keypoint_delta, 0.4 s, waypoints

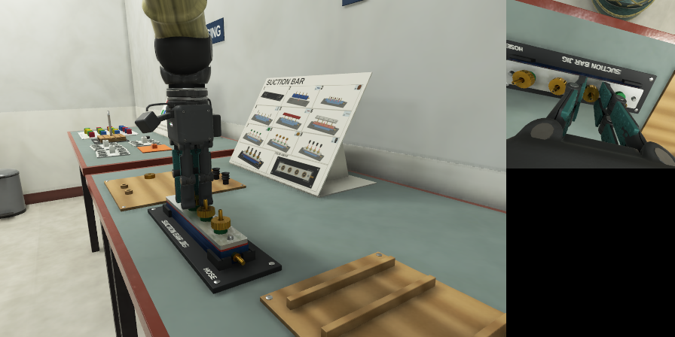R -104 172 538, 0 100 0, -45 0 89, 24. Camera 1019, -1 24 97, 100 2 0

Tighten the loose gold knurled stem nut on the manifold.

R499499500472500521528501479
